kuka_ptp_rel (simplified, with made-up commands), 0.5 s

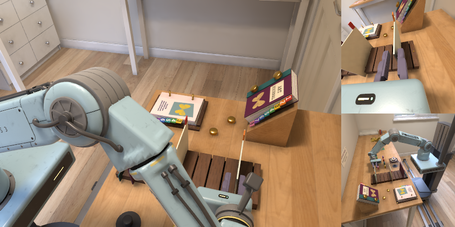R joints -9 63 -23 81 -42 -124 -99, 663 147 109, -1 99 -17, 100 1 0, 18. Torso joints 494. Base. Camera 653 -213 611, -26 70 -66, 95 29 -6

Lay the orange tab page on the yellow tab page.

PTP_REL {A1 -0.75, A2 -0.14, A3 -0.09, A4 0.72, A5 0.15, A6 0.50, A7 -0.69}
